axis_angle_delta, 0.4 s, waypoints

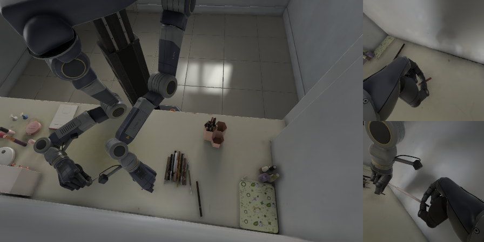R 308 -420 110, 71 21 -67, 68 4 73, 0, tips 18 38 106, 19 52 108, 7 46 63, -10 43 56, -22 42 51. L 422 -266 20, 3 -10 -99, -97 -26 0, 0, tips 17 -37 106, 19 -53 107, 6 -43 67, -10 -41 60, -22 -40 54. Camera 631 -180 841, -39 24 -89, 61 79 -5

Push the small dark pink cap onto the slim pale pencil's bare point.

right position: 0.3 0.2 0.0; thumb: 0.1 1.0 -0.5; index: 0.3 -1.2 -0.9; middle: 0.0 0.0 0.0; ring: 0.0 0.0 0.0; little: 0.0 -0.1 0.0
left position: -0.2 0.2 0.7; rotation: 0.11 0.09 -0.99 1.0; thumb: 0.0 -0.2 -0.1; index: 0.1 0.3 -0.2; middle: 0.0 -0.1 0.1; ring: 0.0 -0.1 0.1; little: 0.0 0.0 0.0
